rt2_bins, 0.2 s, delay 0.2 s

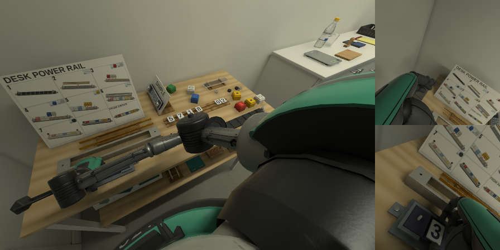R 411 138 11, 3 4 -100, 99 -11 3, 26, tips 16 19 107, 16 75 108, 6 44 73, -10 39 64, -22 40 58. L 382 329 486, 34 -75 -57, -79 -55 25, 96, tips 15 12 123, 21 -106 124, 4 -106 125, -13 -107 122, -28 -104 102. Base. Head -34 49. Camera 82 -44 539, 51 -37 -78, -57 -82 2

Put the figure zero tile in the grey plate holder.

0 130 102 144 127 129 128 189 128 128 128 128 127 127 128 128 128 128 129 128 128 128 128 128 128 128 128 128 128 0 128 128 128 128 128 128 128 128 128 128 128 128 128 128 128 128 128 128 128 128
